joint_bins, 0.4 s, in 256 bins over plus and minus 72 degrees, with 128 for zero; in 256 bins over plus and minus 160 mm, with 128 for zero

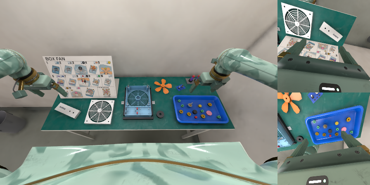R joints 58 68 -65 110 106 -103 72, 412 -359 201, 0 0 -100, 0 -100 0, 110. L joints 46 78 -50 109 111 -103 60, 387 430 226, 0 0 -100, 2 100 0, 110. Torso joints 386. Base. Camera 119 -1 658, 53 -1 -85, -2 -100 0

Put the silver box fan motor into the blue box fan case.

130 130 128 131 129 128 129 255 128 131 130 132 128 130 128 255 99 128 128 128
